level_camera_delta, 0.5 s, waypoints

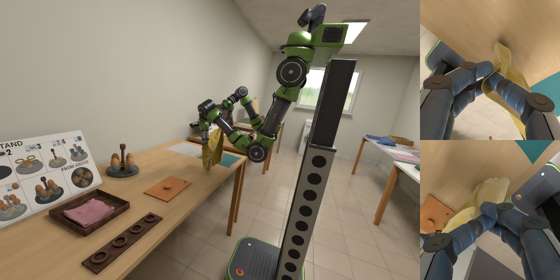R 114 227 1320, -14 98 -10, 93 17 33, 0, tips 0 -2 144, 12 -2 146, -12 2 148. L 0 329 1144, 10 99 9, -27 -6 96, 0, tips 0 3 146, 12 -5 147, -12 -6 147. Base. Camera 1381, 3 26 97, 99 -11 0

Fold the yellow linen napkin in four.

R517513515502511495500t500521487i500483490m500479488 L519462484500481504500t500475484i500520489m500520489 B500500500
